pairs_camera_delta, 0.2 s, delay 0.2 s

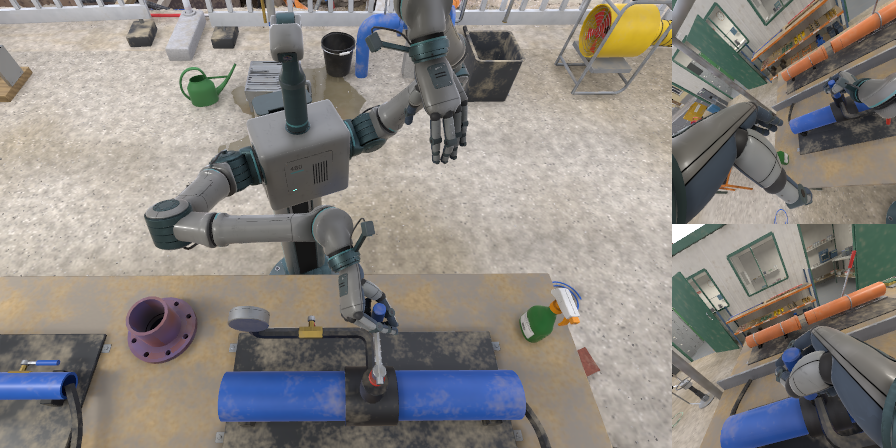R 107 187 699, 81 56 20, -40 76 -52, 0, tips 18 51 118, 23 63 121, 5 46 121, -8 29 63, -18 31 57. L 163 -160 687, 0 56 83, -37 -77 52, 93, tips 15 10 122, 21 -103 119, 4 -105 123, -13 -106 119, -28 -102 98. Camera 1062, 0 -56 -83

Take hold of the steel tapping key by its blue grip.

R: position x=+82 y=+49 z=-35 rotation rx=-0.9 ry=+2.3 rz=-2.1 grip=+1 thumb thumb_x=-1 thumb_y=+4 thumb_z=-2 index index_x=+0 index_y=-1 index_z=+0 middle middle_x=+0 middle_y=-4 middle_z=-2 ring ring_x=+0 ring_y=+0 ring_z=+0 little little_x=+1 little_y=+0 little_z=+1 | L: position x=+1 y=+1 z=+0 rotation rx=+0.0 ry=-0.1 rz=+0.1
